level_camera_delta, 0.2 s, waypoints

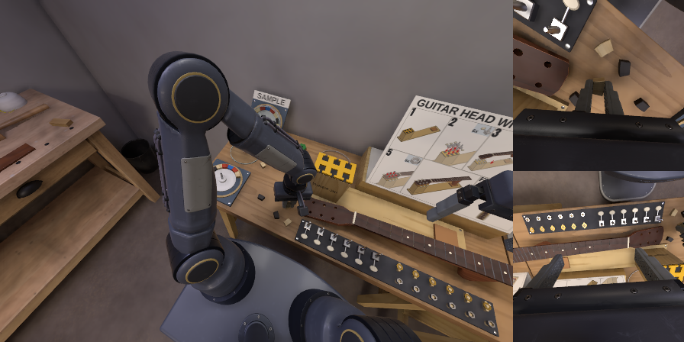R 382 326 103, 0 100 0, -90 0 44, 110. L 111 603 279, 0 100 0, -100 0 -4, 17. Base. Camera 649, 0 82 57, 100 0 0

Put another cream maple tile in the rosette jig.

R500500500500500500500 L462475513500496500483 B500500500
